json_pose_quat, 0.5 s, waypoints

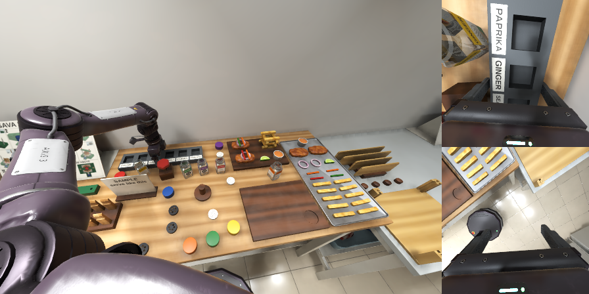R 362 -506 269, 0 0 -100, 0 -100 0, 110. L 512 510 20, 0 0 -100, 87 48 0, 107. Base. Head 20 44. Camera 132 28 620, 67 25 -70, 34 -94 0
{"right": {"position": [0.362, -0.506, 0.269], "rotation": [0.001, -1.000, 0.000, 0.001], "gripper": 0.110}, "left": {"position": [0.512, 0.510, 0.020], "rotation": [0.000, 0.508, 0.861, -0.002], "gripper": 0.107}, "base": [0.000, 0.000, 0.000], "head": [0.352, 0.775]}

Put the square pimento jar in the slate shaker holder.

{"left": {"position": [0.512, 0.511, 0.064]}}
